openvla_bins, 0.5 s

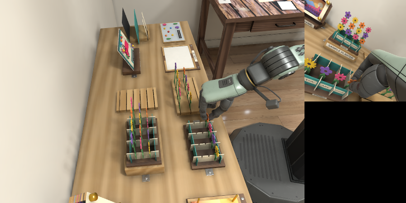R 187 48 711, -7 66 75, -99 -15 4, 0, tips 19 47 148, 22 66 150, 8 54 76, -13 52 68. Base. Camera 658, -6 -66 -75

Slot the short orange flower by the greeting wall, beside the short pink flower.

127 115 114 128 128 128 9 128 121 128 127 134 128 128 127 135 128 127 133 128 128 128
